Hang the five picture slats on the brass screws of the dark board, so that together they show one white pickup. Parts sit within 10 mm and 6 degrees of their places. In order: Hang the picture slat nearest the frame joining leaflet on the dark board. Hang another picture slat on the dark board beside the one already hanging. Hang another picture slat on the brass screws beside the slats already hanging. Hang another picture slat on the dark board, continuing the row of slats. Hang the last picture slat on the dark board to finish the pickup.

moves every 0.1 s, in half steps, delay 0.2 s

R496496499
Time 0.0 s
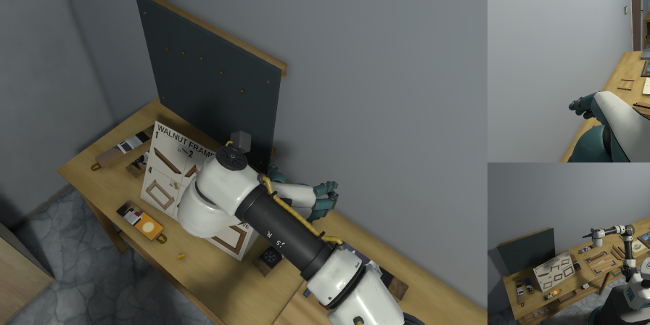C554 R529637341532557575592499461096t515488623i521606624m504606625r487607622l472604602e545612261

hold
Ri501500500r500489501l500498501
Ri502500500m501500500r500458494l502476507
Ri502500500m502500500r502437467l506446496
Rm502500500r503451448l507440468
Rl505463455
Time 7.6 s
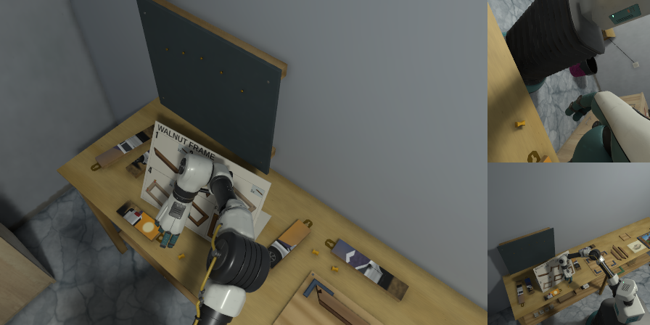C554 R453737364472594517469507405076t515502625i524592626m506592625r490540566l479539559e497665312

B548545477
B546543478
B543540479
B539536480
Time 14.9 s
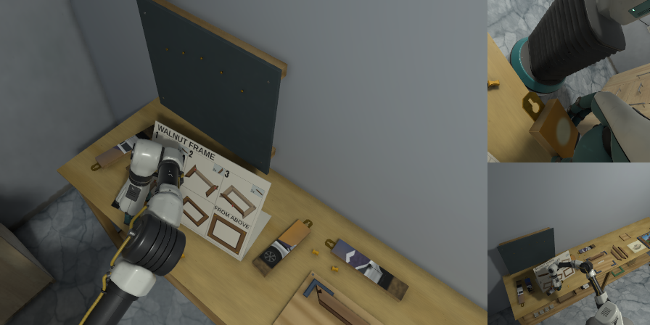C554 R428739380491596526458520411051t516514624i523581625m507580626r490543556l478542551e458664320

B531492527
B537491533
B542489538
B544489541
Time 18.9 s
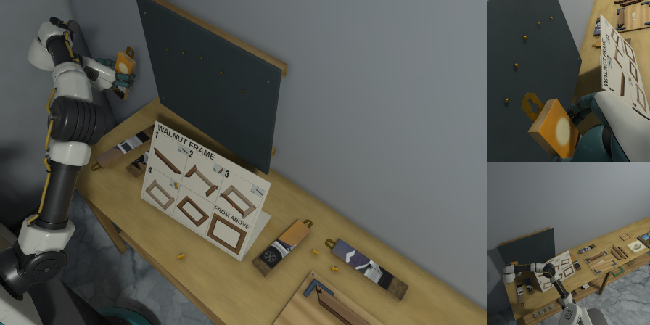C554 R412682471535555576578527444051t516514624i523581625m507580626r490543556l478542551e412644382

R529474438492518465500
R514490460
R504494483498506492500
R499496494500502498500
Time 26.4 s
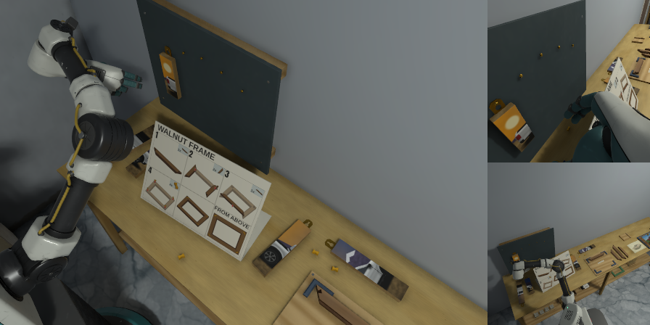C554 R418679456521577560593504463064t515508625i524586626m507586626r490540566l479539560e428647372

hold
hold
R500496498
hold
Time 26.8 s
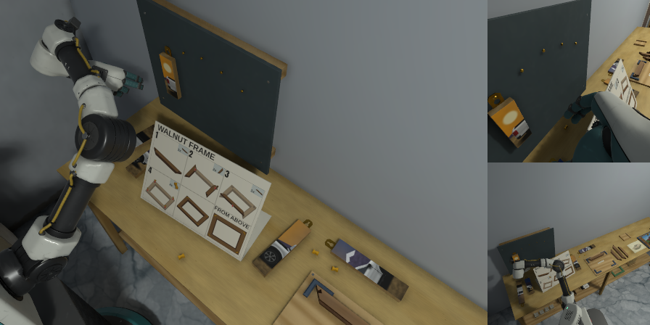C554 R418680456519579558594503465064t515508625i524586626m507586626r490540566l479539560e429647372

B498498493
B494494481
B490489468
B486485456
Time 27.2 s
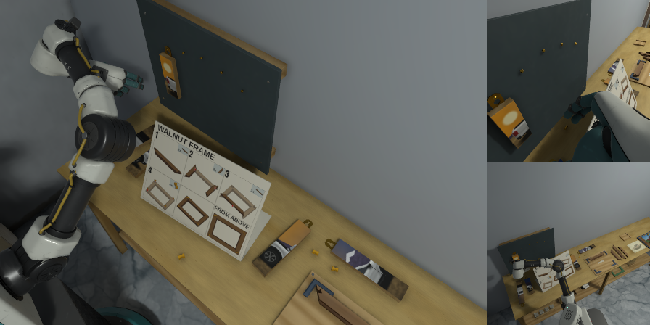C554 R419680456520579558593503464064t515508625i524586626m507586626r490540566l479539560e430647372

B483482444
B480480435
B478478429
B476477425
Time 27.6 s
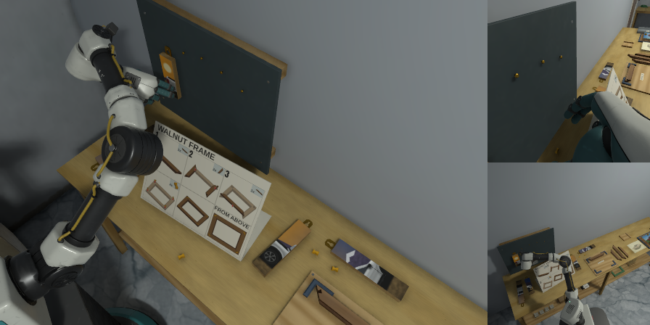C554 R448680446527579555588503453064t515508625i524586626m507586626r490540566l479539560e448648362

B476476424
B476477425
B477478428
B479479434
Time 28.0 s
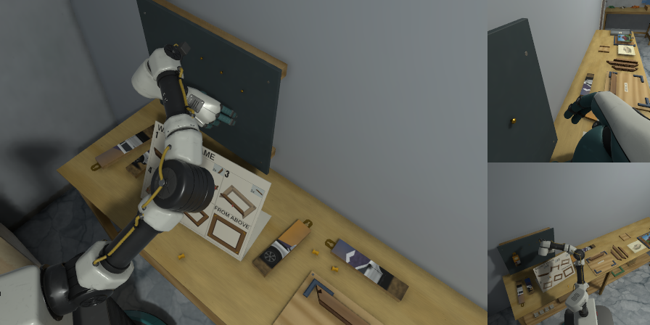C554 R488680425537579549578503437064t515508625i524586626m507586626r490540566l479539560e475647339

B482481442
B486485452
B490489465
B493493477
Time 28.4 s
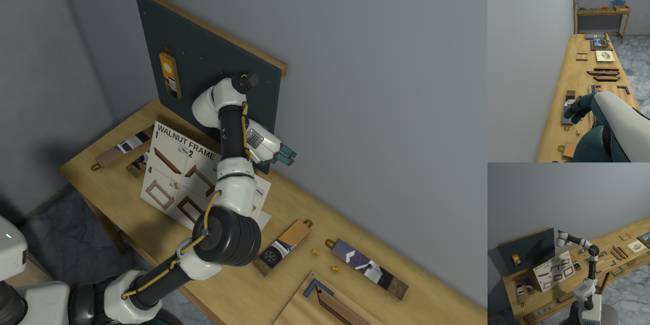C554 R530680390547579540562503421064t515508625i524586626m507586626r490540566l479539560e495647314

hold
hold
hold
hold
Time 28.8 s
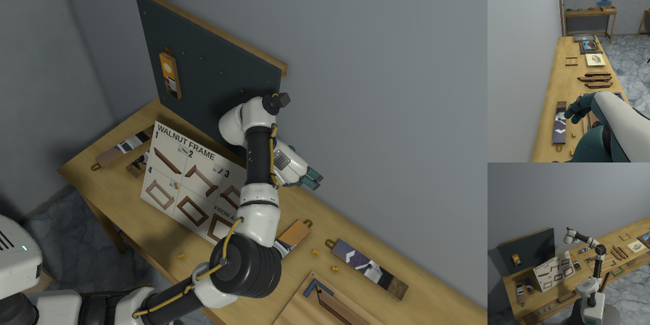C554 R542680377550579536556503417064t515508625i524586626m507586626r490540566l479539560e502647303

hold
hold
hold
hold
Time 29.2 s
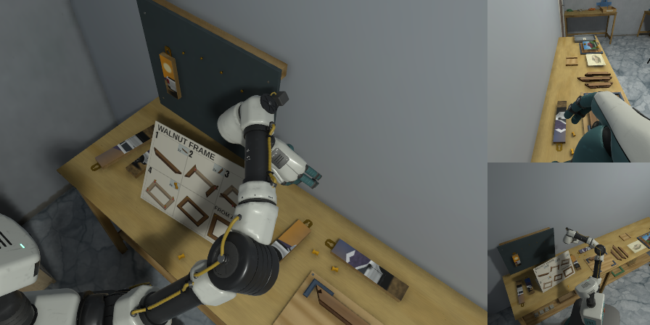C554 R541680378550579536556503417064t515508625i524586626m507586626r490540566l479539560e502647304

hold
R511514514489492505500t500494500i500506500m500506500
R524536527476482513500
R532564524464478524500
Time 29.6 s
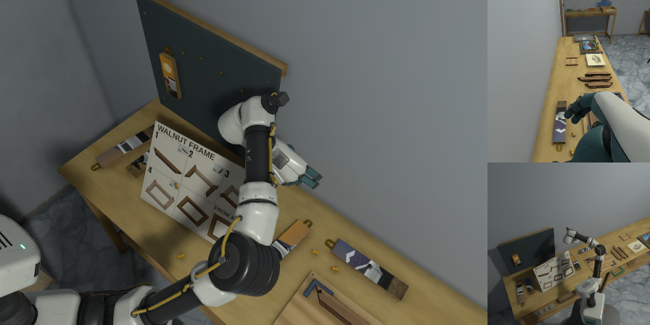C554 R542680378550579536556503417064t515508625i524586626m507586626r490540566l479539560e502647304

R532582507462478533500
R528596488462478539500
R519602475464480543500
R510608469465484545500
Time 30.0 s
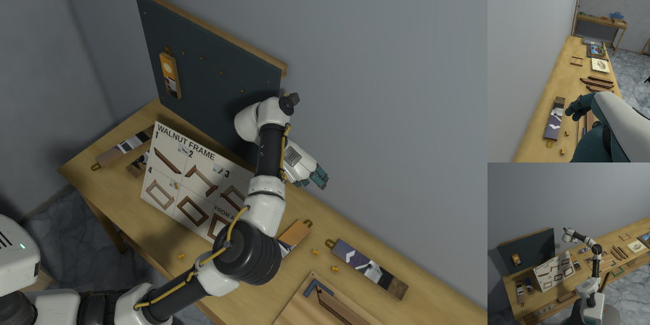C554 R547692382533592523566495425075t515502625i524592626m507592626r490540566l479539560e504652311

R501614467465486547500
R494618464467490546500
R490616463469496544500
R486614466469504537500
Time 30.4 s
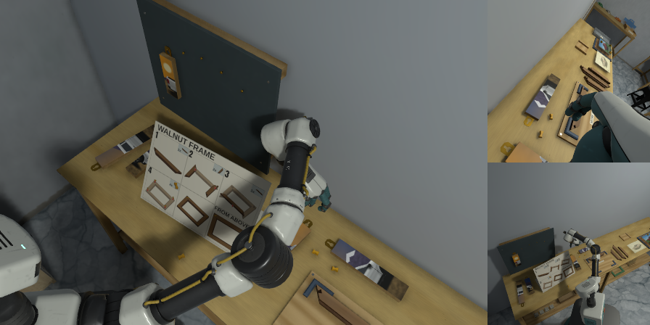C554 R549715376501600501576500435075t515502625i524592626m507592626r490540566l479539560e511664314

R485612470471512527500
R486594485476516511500
R491570496482516500500
R492536502491510496500
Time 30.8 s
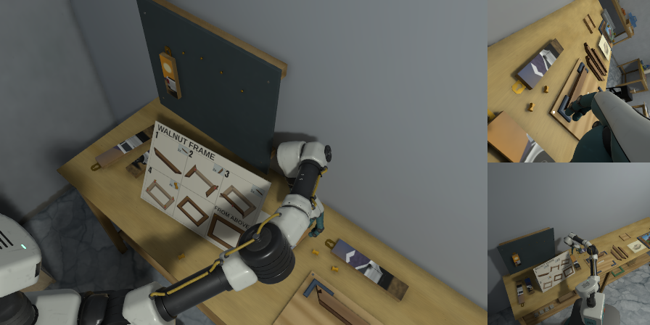C554 R546739369474595480574506433075t515502625i524592626m507592626r490540566l479539560e514674321

R496512499
hold
hold
hold
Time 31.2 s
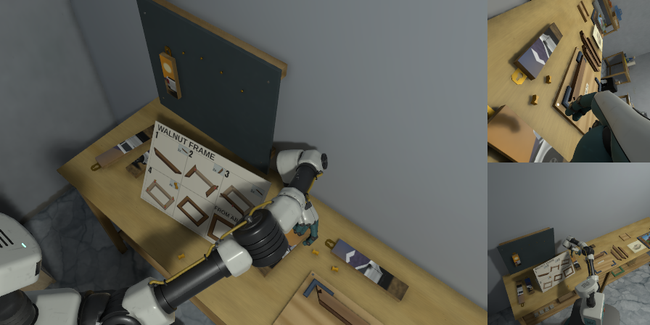C554 R544749369473593474568500427075t515502625i524592626m507592626r490540566l479539560e511677329

R496520511
R496548519
R496570521
R497574513
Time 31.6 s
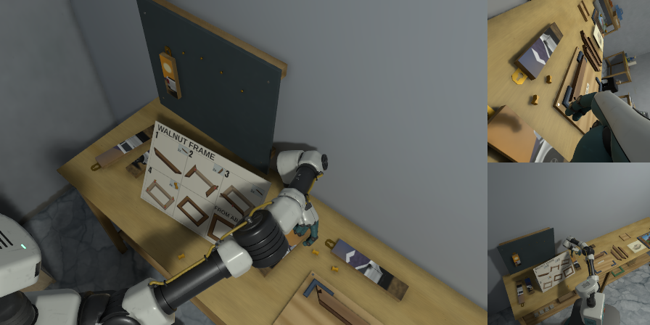C554 R544751369473593475568500427075t515502625i524592626m507592626r490540566l479539560e511677331

R497566505
R498554498
R497536497
R497524497
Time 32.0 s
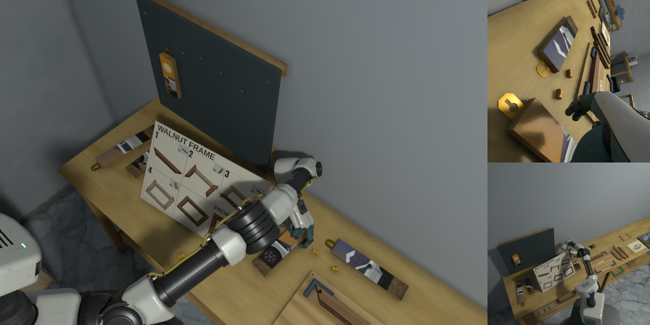C554 R544766373473593474569500427075t515502625i524592626m507592626r490540566l479539560e507684339

R498510498
R498502498500500500500
Ri501500500
hold
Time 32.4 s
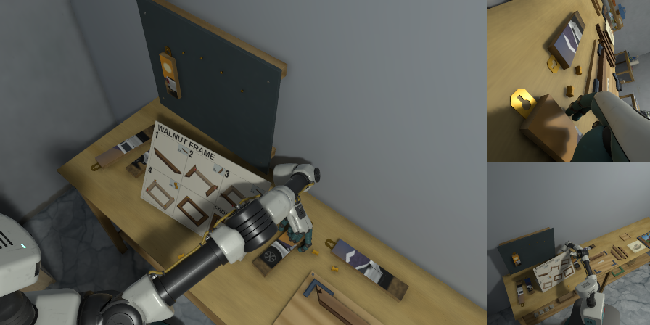C554 R544772373473593474569500427076t515502625i523592625m507592626r490540566l479539560e507687342

hold
Rt500511500i501488500m499488499
hold
Rt500511500i501488500m500488500
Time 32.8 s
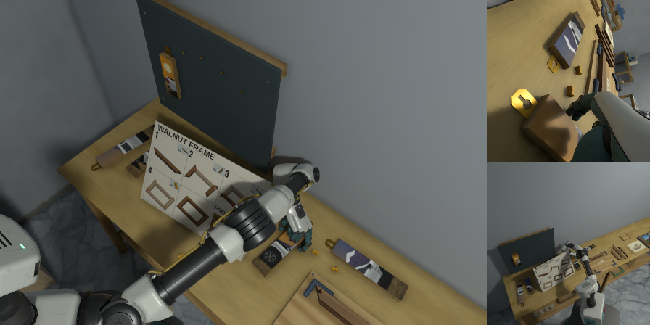C554 R544772373473593474568499427075t515502625i523592625m507591626r490540566l479539560e506687342

Rt500509500i501487500m500495500
Rt500499500i501496501m501500500
Rt500506499i501498500m500496499r500500499l500500499
Rt500513498i500495500m500491498r500500497l500500497
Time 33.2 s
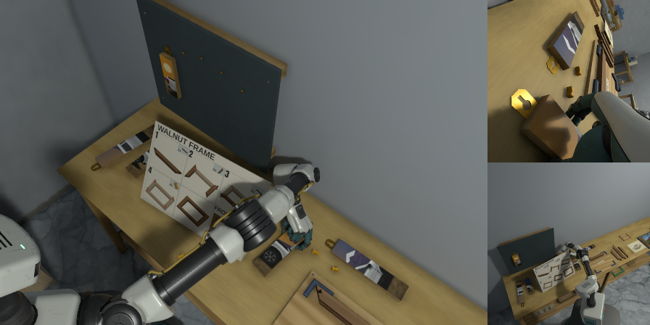C554 R545772373474593474568499427055t516512625i523585625m506580626r490540566l479539560e506687342

Rt501519497i500492499m499489497l501500497
R497490497t500517498i500491500r500500497l501501497
R495470497t500519497i501488500m500485497r500500497l501501497
R499440494502500500500t500519497i501492500m500483497r500500497
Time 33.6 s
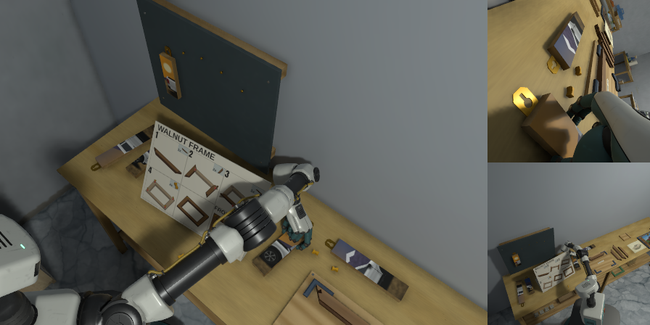C554 R544772373474593474569499427052t516515624i522583625m506581625r490540563l479539557e506687342

R504408489503500497500r500500497l500500498
R512388487508500492500m499485496r500500497l500500498
R516378490513500487500
R518374496520498481500m500485496r500501498l500501498
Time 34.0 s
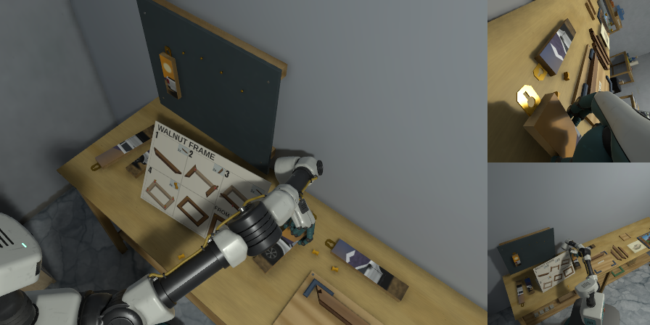C554 R545759372474594476569500427051t516514624i524581625m506580626r490540560l479540554e508682337

R510368508527498476500
R501364516531500475500
R496360517533502474500t499521496i499494499r499501499l500501499
R493362514535504474500
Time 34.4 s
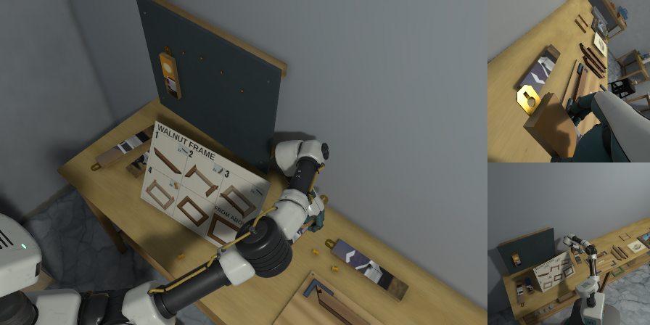C554 R549735374488599491569502428051t516514624i524581625m507580626r490541557l479541552e512672323

R489362506535506474500
R487362499535506474500t500520497r500502499
R486362491537508473500
R482364483537510473500
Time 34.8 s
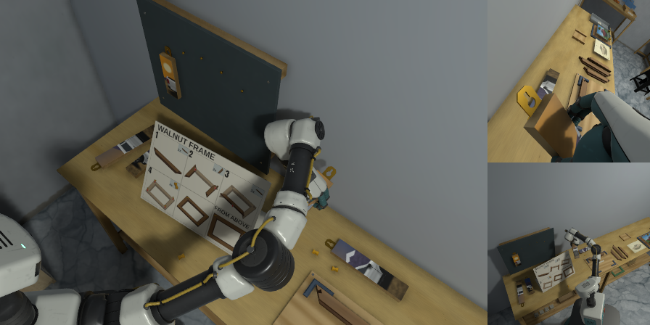C554 R549707377506599516568507427051t516514624i523580625m507580626r490542556l478542551e511663312

R480364476539512473500
R477368468539514473500
R473370461541518473500
R470378457541522471500
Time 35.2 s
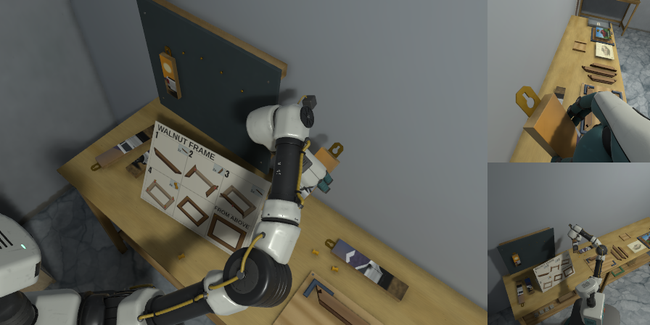C554 R546680375526588540565514425051t516514624i523580625m507580626r490543556l478542551e508654301

R466388458542526468500
R466408467538526469500
R470440484531524473500
R481470498520520479500
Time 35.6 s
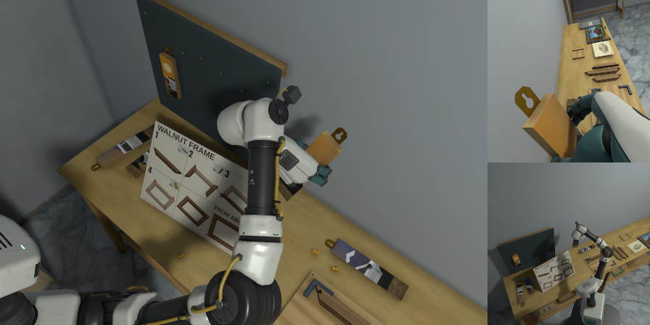C554 R541656368551565556556524421051t516514624i523580625m507580626r490543556l478542551e501646289

R491488504
hold
R498496498500500500500
hold
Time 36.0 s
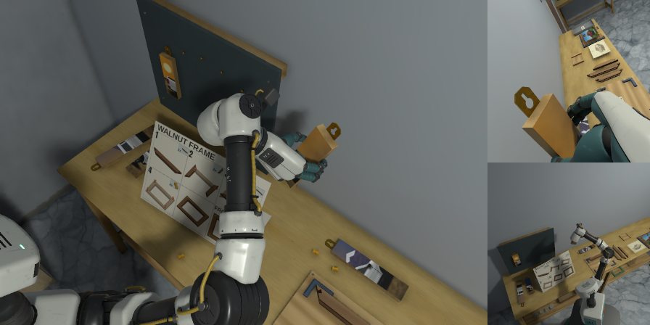C554 R539650367564552557550527418051t516514624i523580625m507580626r490543556l478542551e496641287

hold
Rt501521497 B502501506
B506504518
B512507532
B517510546
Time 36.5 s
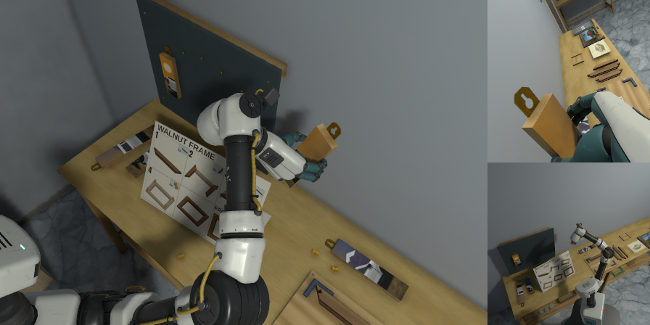C554 R538650368564552557551527418051t516514624i523580625m507580626r490543556l478542551e496641288

B521513558
B524516566
B526517571
R497496497 B527518575
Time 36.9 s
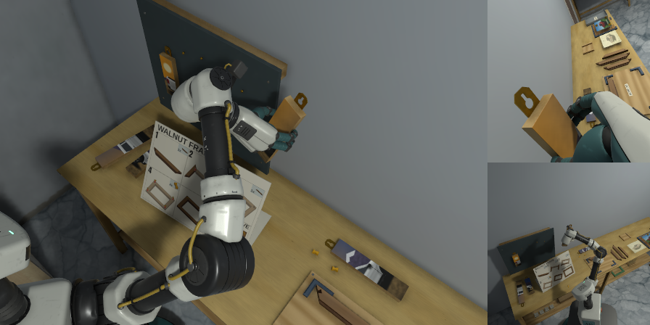C554 R521650391556552565561527426051t516514625i523580625m507580626r490543556l478542551e488641307

B525517573
B524516569
B522514561
B519512552
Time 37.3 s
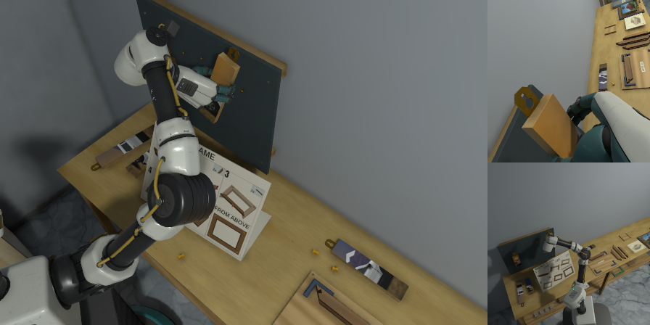C554 R489650422543552574574527438051t516514625i523580625m507580626r490543556l478542551e471641336

B514509539
B509505525
B503502511
hold
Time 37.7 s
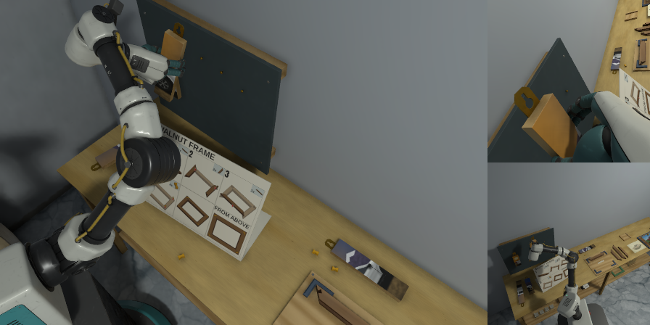C554 R453650445529552580584527453051t516514625i523580625m507580626r490543556l478542551e455641354

hold
hold
hold
hold
